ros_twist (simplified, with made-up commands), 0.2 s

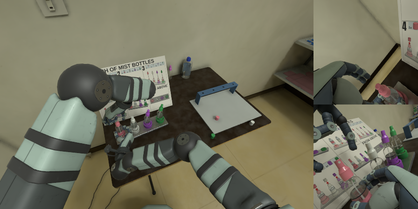R 499 183 55, 73 64 -24, 66 -75 0, 27, tips 13 19 104, 20 59 105, 5 58 105, -9 36 47. L 501 185 142, 0 0 -100, 32 -95 0, 50, tips 13 -8 104, 20 -71 106, 6 -71 105, -8 -34 56. Base. Head 0 48. Camera 133 1 661, 67 0 -75, 0 -100 0

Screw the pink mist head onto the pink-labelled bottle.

right_twist: {linear: {x: 0.000, y: 0.000, z: 0.000}, angular: {x: 0.00, y: 0.00, z: 0.00}}
right_gripper: {position: 0.012}
right_thumb: {thumb_x: 0.000, thumb_y: 0.000, thumb_z: 0.000}
right_index: {index_x: 0.000, index_y: 0.000, index_z: 0.000}
right_middle: {middle_x: 0.000, middle_y: 0.000, middle_z: 0.000}
right_ring: {ring_x: 0.000, ring_y: 0.000, ring_z: 0.000}
left_twist: {linear: {x: 0.000, y: 0.000, z: 0.000}, angular: {x: 0.00, y: 0.00, z: 0.00}}
left_gripper: {position: 0.051}
left_thumb: {thumb_x: 0.000, thumb_y: 0.000, thumb_z: 0.000}
left_index: {index_x: 0.000, index_y: 0.000, index_z: 0.000}
left_middle: {middle_x: 0.000, middle_y: 0.000, middle_z: 0.000}
left_ring: {ring_x: 0.000, ring_y: 0.000, ring_z: 0.000}
cmd_vel: {linear: {x: 0.000, y: 0.000}, angular: {z: 0.00}}
head: {pan: 0.00, tilt: 0.00}
